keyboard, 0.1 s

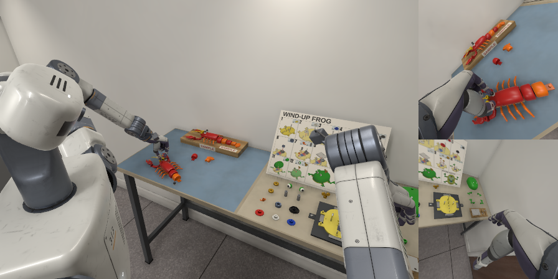R 314 397 364, 0 100 0, 96 0 29, 96, tips 15 -12 123, 21 106 124, 4 106 125, -13 107 122, -28 104 102. L -246 615 983, 0 100 0, -62 0 -78, 8, tips 15 -31 124, 16 -63 125, 6 -44 74, -9 -40 66, -21 -39 59. Base. Camera 685, -2 48 88, 100 3 0

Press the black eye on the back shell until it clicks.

L> f3
